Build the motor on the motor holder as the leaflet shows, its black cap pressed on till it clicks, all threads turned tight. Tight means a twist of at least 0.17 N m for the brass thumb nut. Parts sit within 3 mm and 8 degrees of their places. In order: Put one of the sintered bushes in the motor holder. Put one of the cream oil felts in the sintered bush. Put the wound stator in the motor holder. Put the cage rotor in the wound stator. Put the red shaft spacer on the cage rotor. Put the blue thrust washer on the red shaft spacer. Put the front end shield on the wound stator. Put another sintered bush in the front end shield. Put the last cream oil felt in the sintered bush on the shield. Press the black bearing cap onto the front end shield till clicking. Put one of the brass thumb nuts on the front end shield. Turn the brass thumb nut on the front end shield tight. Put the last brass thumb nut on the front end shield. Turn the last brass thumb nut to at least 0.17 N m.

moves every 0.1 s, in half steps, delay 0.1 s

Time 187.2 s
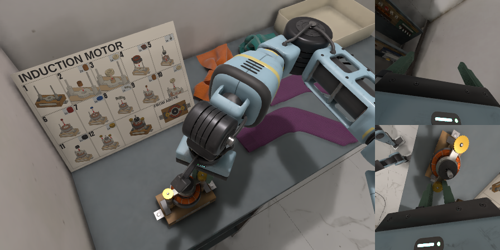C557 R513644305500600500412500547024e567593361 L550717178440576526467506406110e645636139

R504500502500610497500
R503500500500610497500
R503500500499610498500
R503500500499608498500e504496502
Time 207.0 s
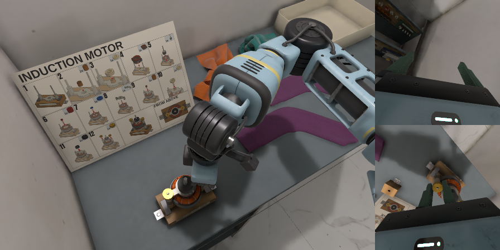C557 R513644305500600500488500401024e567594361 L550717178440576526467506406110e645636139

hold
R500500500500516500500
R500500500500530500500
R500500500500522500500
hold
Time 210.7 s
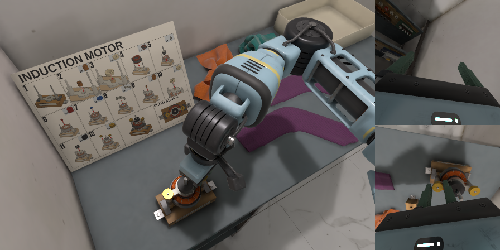C557 R513644305500600500442500418028e567594361 L550717178440576526467506406110e645636139

R500500500501400502500e500496500
R500500500501400502500
R500500500501400502500
R500500500500400500500
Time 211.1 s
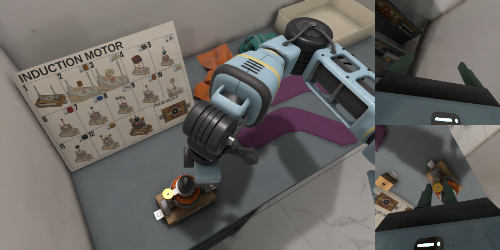C557 R513644305500600500512500401028e567594361 L550717178440576526467506406110e645636139

R500500500500406500500
R500500500500440500500
hold
hold
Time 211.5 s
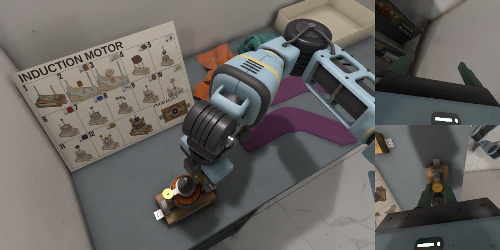C557 R513644305500600500562500421028e567594361 L550717178440576526467506406110e645636139

R500500500500500500493
hold
hold
R502500499500500500495
R502500499500508500500e500492500
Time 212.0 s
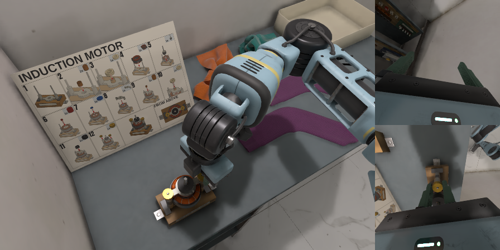C557 R513644306500600500562500422024e567594361 L550717178440576526467506406110e645636139

R502500499500546500500
R502500499500586500500
R502500499499606498500
R500500500499606498500
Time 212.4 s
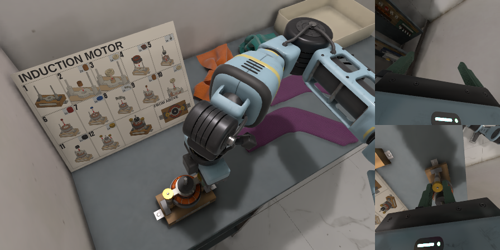C557 R513644305499600500534500406025e567594361 L550717178440576526467506406110e645636139

R500500500499580498500
R500500500500554500500e500494500
R500500500500542500500
R500500500500538500500
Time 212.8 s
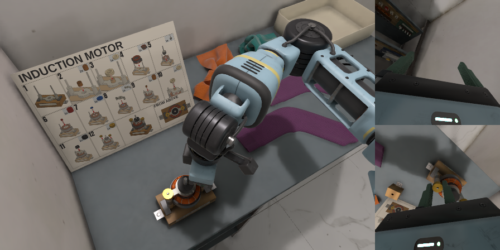C557 R513644305500600500475500403025e567594361 L550717178440576526467506406110e645636139

R500500500500536500500
R500500500500540500500
R500500500499566498500
R498500501499594498500
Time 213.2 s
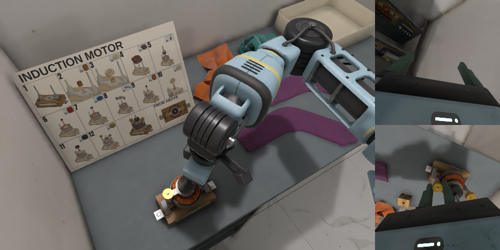C557 R513644305500600500449500414024e567594361 L550717178440576526467506406110e645636139

R498500501500608500500e501496502
R501500502500606500500
R502500499500580500500
R501500502500554500500
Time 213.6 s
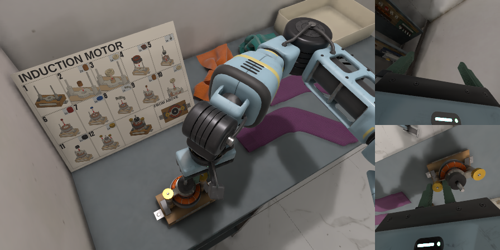C557 R513644305500600500405500470025e567594361 L550717178440576526467506406110e645636139

R501500502500540500500
R501500502499538498500
R502500499499536498500
R502500499500542500500
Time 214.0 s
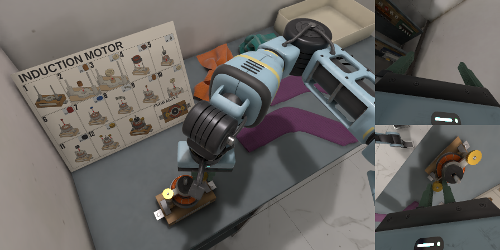C557 R513644305500600500400500504024e567594361 L550717178440576526467506406110e645636139

R502500499500568500500e500494500
R501500502499590498500
R501500502499576498500
R503500500500552500500
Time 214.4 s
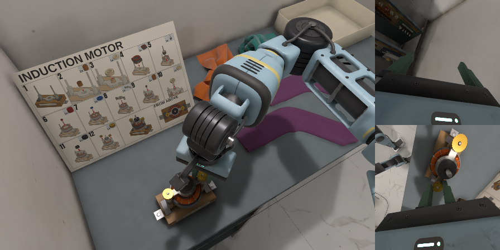C557 R513644305500600500413500550024e567594361 L550717178440576526467506406110e645636139

R502500499502540499500
R502500499502538499500
R502500499500538500500
R502500499500542500500
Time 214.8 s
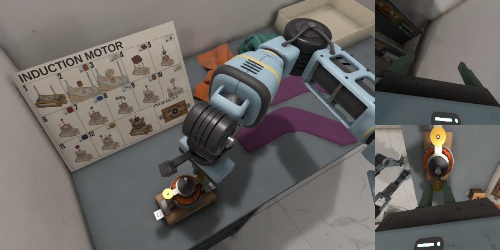C557 R513644306500600501435500576024e567594361 L550717178440576526467506406110e645636139

R502500499499566498500
R499500498499592498500e501496502
R499500498500608500500
R500500500500606500500
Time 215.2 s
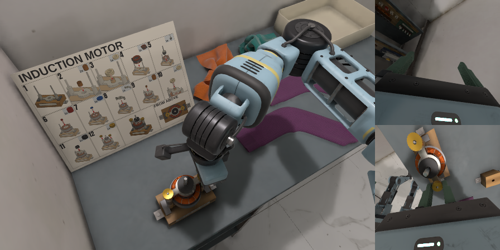C557 R513644305500600500477500597025e567594361 L550717178440576526467506406110e645636139

R502500499500580500500
R500500500500554500500
R500500500500540500500
R498500501500538500500
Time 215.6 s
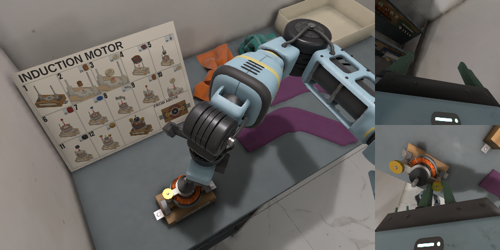C557 R513644305500600500536499593024e567594361 L550717178440576526467506406110e645636139

R500500500500536500500e501494502
R500500500500542500500
R500500500499568498500
R500500500499590498500
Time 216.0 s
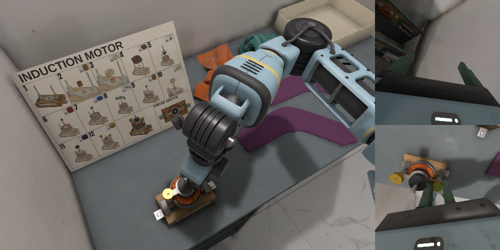C557 R513644305500600500561500579024e567594361 L550717178440576526467506406110e645636139

R501500502500578500500
R501500502500552500500
R501500502500540500500
R501500502500538500500
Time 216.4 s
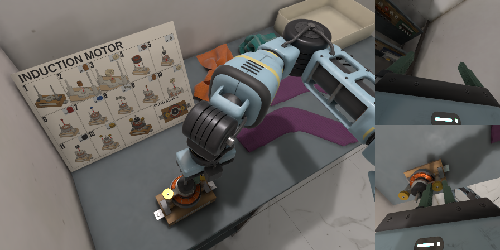C557 R513644305500600500593500538024e567594361 L550717178440576526467506406110e645636139

R501500502500536500500e500492500
R501500502500542500500
R501500502499568498500
R503500500499586498500
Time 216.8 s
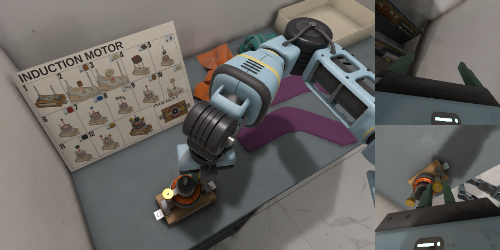C557 R513644305499600500600501509024e567594361 L550717178440576526467506406110e645636139

R503500500502562499500
R502500499502524499500
R502500499
hold
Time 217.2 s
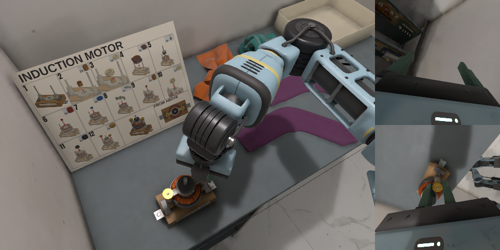C557 R513644305500600500595500468024e567594361 L550717178440576526467506406110e645636139

R502500499499502498500
R502500499499516498500
R502500499500526500500
R503500500500520500500
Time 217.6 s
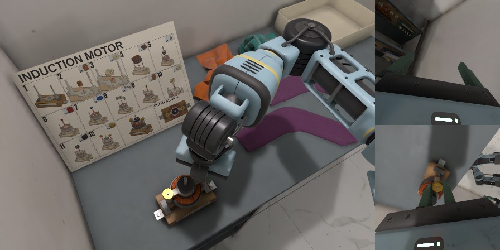C557 R513644305500600500592500461024e567594361 L550717178440576526467506406110e645636139

hold
hold
R503500500500500500510
R502500499500500500505
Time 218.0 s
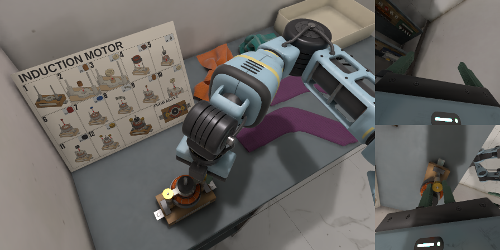C557 R513644305500600500589500455024e567594361 L550717178440576526467506406110e645636139

R500500500500492500500
R498500501500456500500
R500500500500418500500e500494500
R500500500500400500500
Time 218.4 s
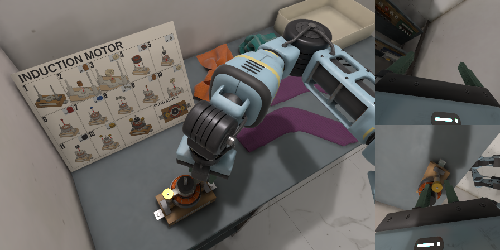C557 R513644305500600500597500476031e567595361 L550717178440576526467506406110e645636139

R500500500501396502500
R500500500501396502500
R500500500500396500500
R500500500500396500500e500494500
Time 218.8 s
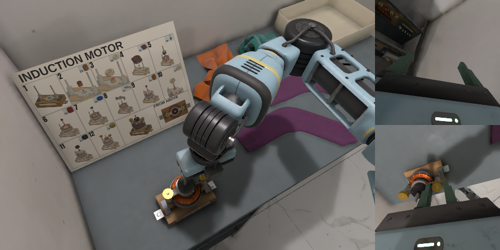C557 R513644305500600500587500550029e567594361 L550717178440576526467506406110e645636139

R500500500501396502500
R500500500501396502500
R500500500500394500500
R500500500500394500500
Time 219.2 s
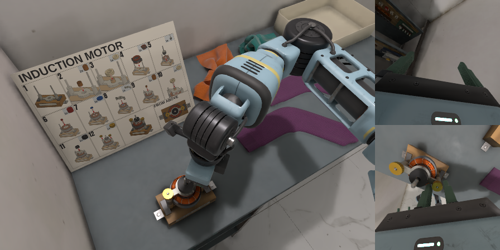C557 R513644305500600500526500596029e567594361 L550717178440576526467506406110e645636139

R500500500500396500500e501496502
R500500500500396500500
R500498500500396503500
R500500500498396501500
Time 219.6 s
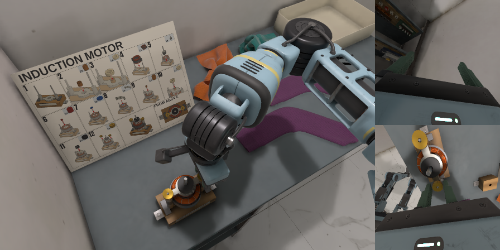C557 R513644305500600500442500582029e567594361 L550717178440576526467506406110e645636139

R500500500500396500500e501496502
R500500500501396502500
R500500500501396502500
R500500500500396500500
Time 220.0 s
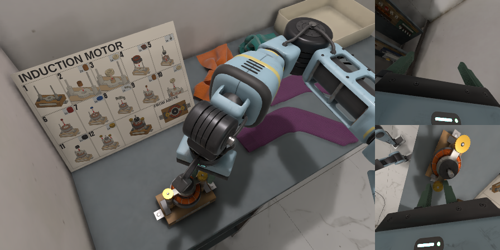C557 R513644305500600500402500518029e567594361 L550717178440576526467506406110e645636139

R500500500500396500500
R500500500500394500500e501496502
R500500500501394502500
R498500501501396502500
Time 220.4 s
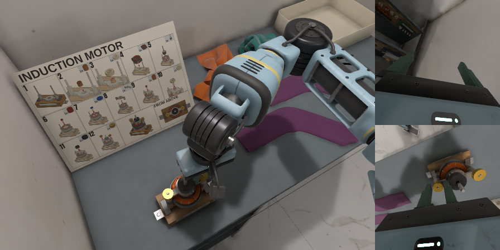C557 R513644305500600500413500451029e567594361 L550717178440576526467506406110e645636139

R500500500500396500500
R500500500500396500500e501496502
R500500500500396500500
R500500500501396502500
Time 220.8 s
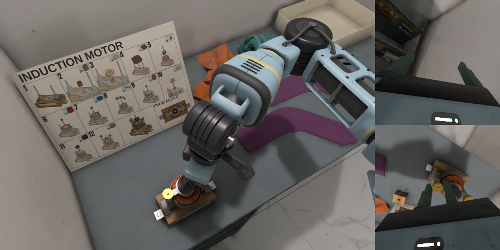C557 R513644305500600500472500404029e567594361 L550717178440576526467506406110e645636139

R500500500501396502500
R500500500500396500500e500496500
R500500500500402500500
R500500500500438500500
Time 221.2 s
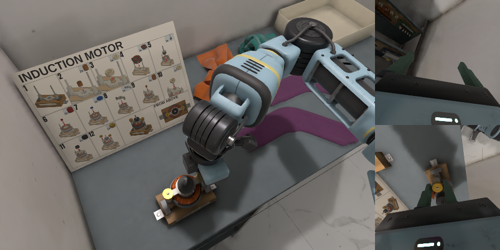C557 R513644305500600500547500412029e567594361 L550716178440576526467506406110e645636139

hold
hold
R500500500500500500492
hold
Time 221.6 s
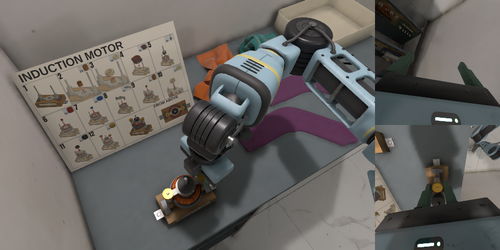C557 R513644305500600500562500422026e567594361 L550717178440576526467506406110e645636139

hold
hold
R502500499500508500495
R502500499500546500500
R502500499500586500500
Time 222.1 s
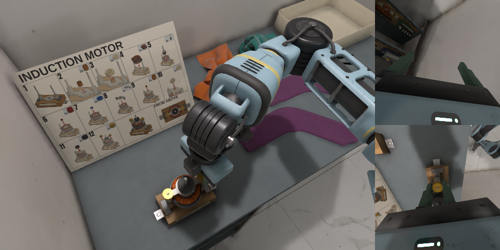C557 R513644306500600500557500418024e567594361 L550717178440576526467506406110e645636139

R502500499499606498500
R500500500500482500500
hold
hold
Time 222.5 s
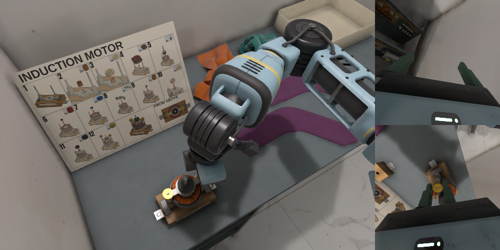C557 R513644306500600500533500406025e567595361 L550717178440576526467506406110e645636139

hold
hold
R500500500500532500500
R500500500500562500500e500494500
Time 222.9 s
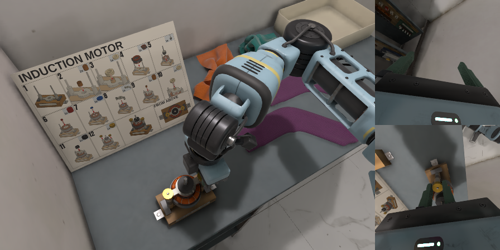C557 R513644306500600500540500408024e567595361 L550717178440576526467506406110e645636139

R500500500499576498500
R500500500499572498500
R500500500500544500500
R500500500500516500500
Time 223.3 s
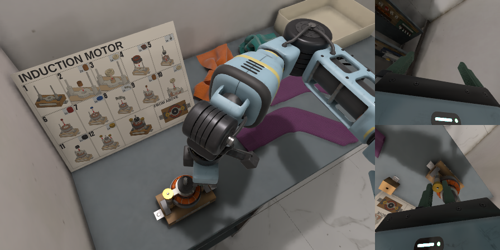C557 R513644305500600500490500400024e567594361 L550717178440576526467506406110e645636139

hold
R500500500500502500500
hold
R500500500500504500500
R500500500500520500500
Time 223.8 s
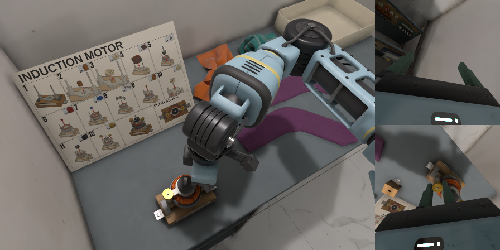C557 R513644305500600500487500401024e567594361 L550717178440576526467506406110e645636139

R500500500500536500500
R500500500500528500500
R500500500500510500510
R498500501500502500504
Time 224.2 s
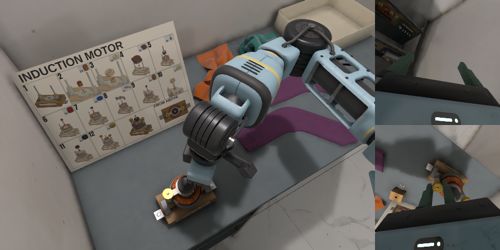C557 R513644305500600500470500405027e567595361 L550717178440576526467506406110e645636139

hold
R500500500
hold
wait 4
R500472500
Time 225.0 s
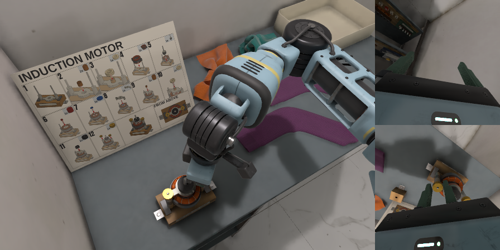C557 R513644305500600500469500405028e567595361 L550717178440576526467506406110e645636139

R500444500500500500540
R502424499500500500540
R502414499500500500540e493462498
R500408500500500500527
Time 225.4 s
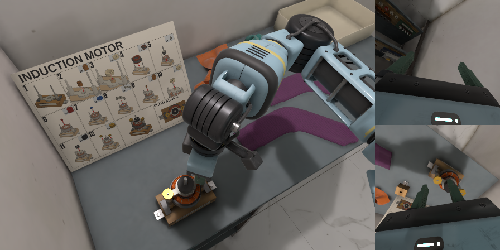C557 R513632305500600500469500405055e566591361 L550717178440576526467506406110e645636139

R500410500
R500426500
R500444500
R500470500
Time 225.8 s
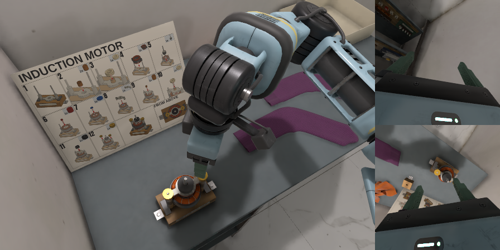C557 R513614305500600500469500405075e564584359 L550717178440576526467506406110e645636139

hold
hold
hold
hold
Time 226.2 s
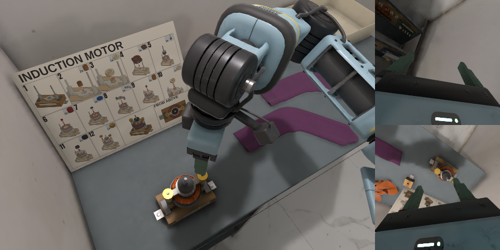C557 R513612305500600500469500405075e563582359 L550717178440576526467506406110e645636139

hold
hold
hold
hold
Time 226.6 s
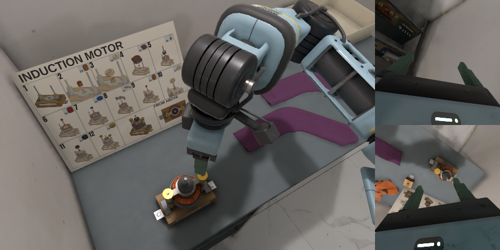C557 R513612305500600500469500405075e563583359 L550717178440576526467506406110e645636139

done
